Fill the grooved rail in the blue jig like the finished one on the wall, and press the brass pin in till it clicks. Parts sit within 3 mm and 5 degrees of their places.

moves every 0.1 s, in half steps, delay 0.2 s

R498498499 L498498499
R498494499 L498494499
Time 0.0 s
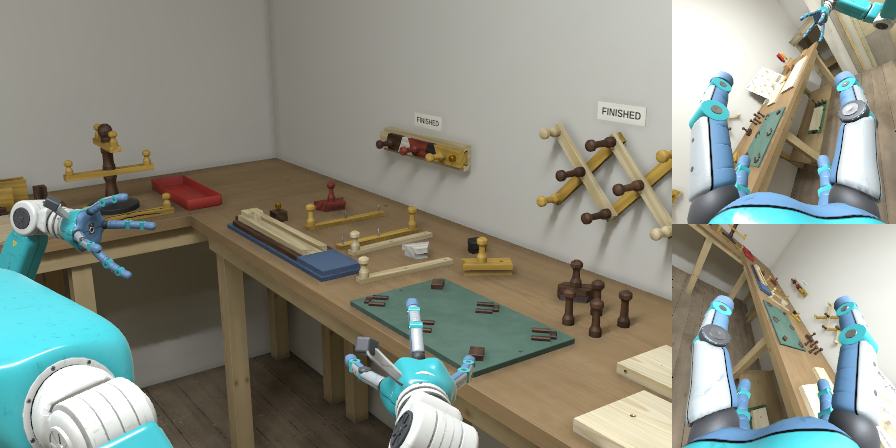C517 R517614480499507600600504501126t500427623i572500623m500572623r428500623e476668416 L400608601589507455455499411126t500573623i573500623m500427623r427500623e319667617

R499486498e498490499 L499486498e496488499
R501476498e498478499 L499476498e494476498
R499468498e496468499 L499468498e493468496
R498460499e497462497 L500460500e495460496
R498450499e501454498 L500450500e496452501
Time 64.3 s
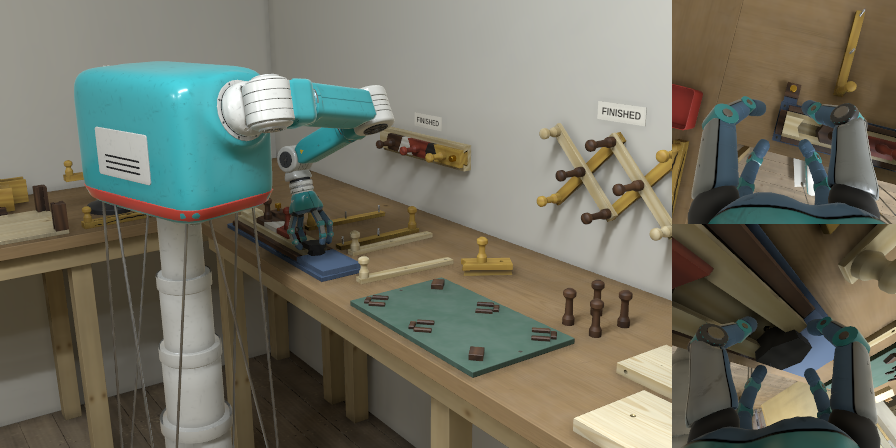C517 R479656737519594471551465421076t500455623i546500623m500545623r458500623e516570710 L433614821533588535594468492055t500535624i535500623m500466623r466500623e346571823

Ri496500501
R498492499
R498470499
R505448497
R531442488506498500500
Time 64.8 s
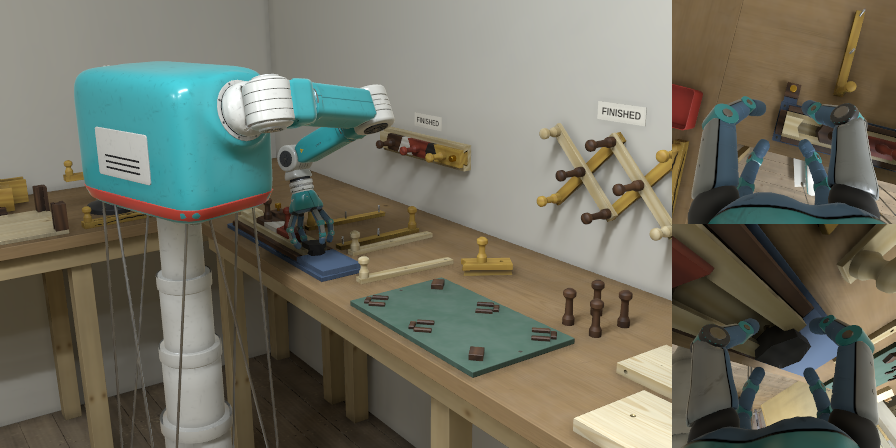C517 R479654737519594471551465421073t500457623i543500623m500543623r457500623e516569709 L433614821533588535594468492055t500535624i535500623m500466623r466500623e346571823

R558446480511494497500
R590460471516492496500
R611474464518492495500
R617484460521492494500
R618486460521490492500e553464395
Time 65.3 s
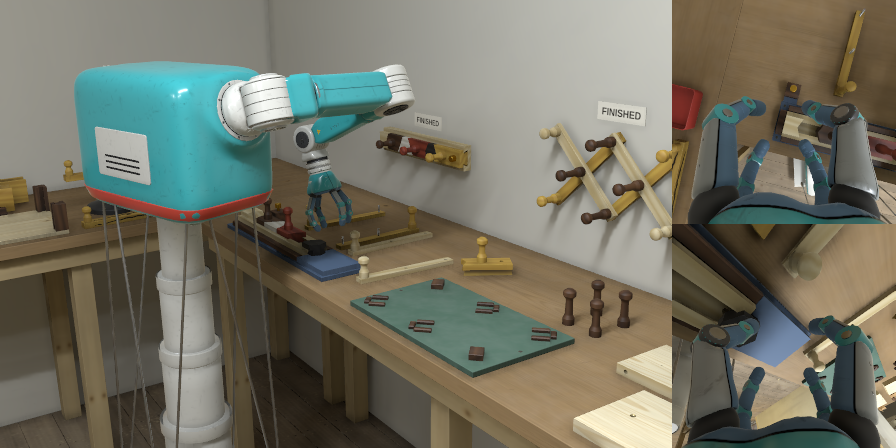C517 R498642732522596483554473420073t500457623i543500623m500543623r457500623e530556694 L433614821533588535594468492055t500535624i535500623m500466623r466500623e346571823

R618488460521490492500e540464395
R620488461524490490500e531476388
R618490460524488490500e524484384
R618488460524488490500e514482389
R620490461524490490500
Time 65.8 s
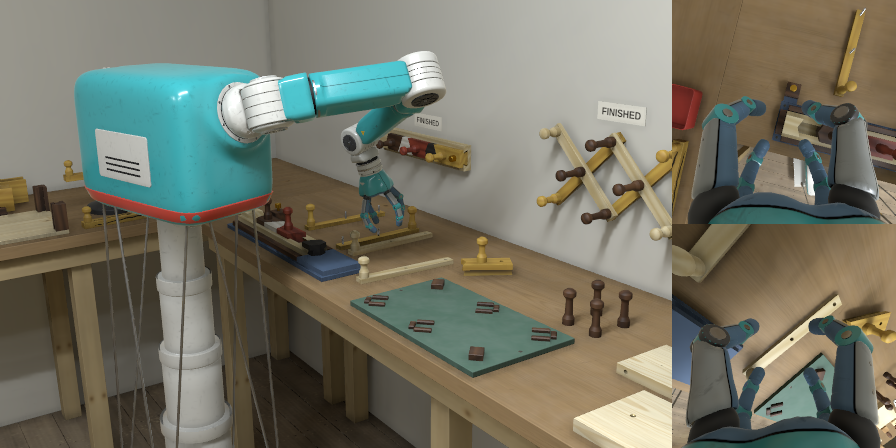C517 R530640722529595506560486421073t500457623i543500623m500543623r457500623e541549664 L433614822533588535594468492055t500535624i535500623m500466623r466500623e346571823

R618492462521490492500
R619492459519492491500
R617494460519492491500
R607496465517494493500
R593500469512494493500e495500475
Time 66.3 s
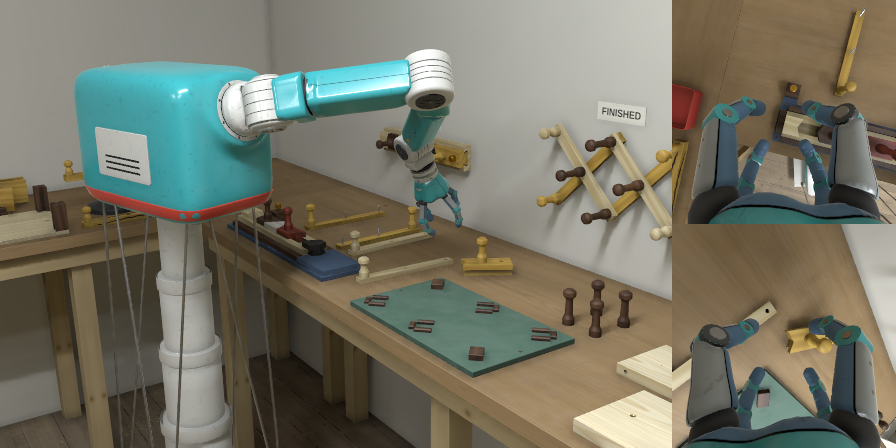C517 R563638713535590528567497425073t500457623i543500623m500543623r457500623e540547640 L433614821533588535594468492055t500535624i535500623m500466623r466500623e346571823

R567504478507496496500
R541504487
R520504496501500498500
R507502498
R501500498
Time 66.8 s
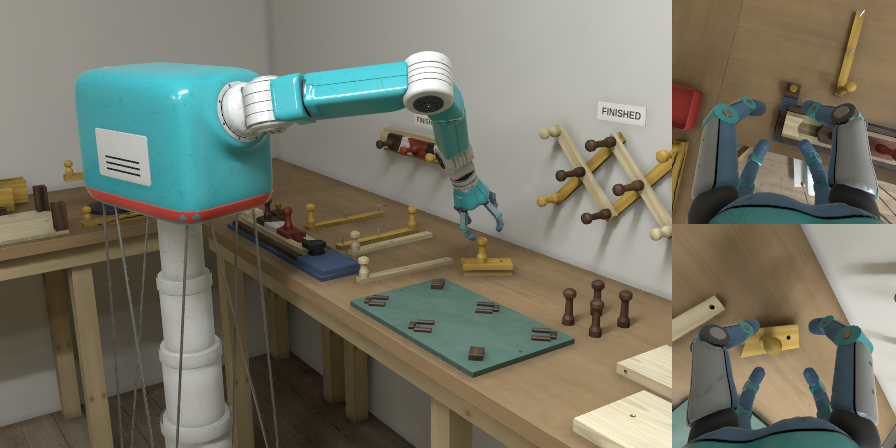C517 R579640708536587534569500427073t500457623i543500623m500543623r457500623e540547637 L433614821533588535594468492055t500535624i535500623m500466623r466500623e346571823

hold
hold
hold
hold
hold
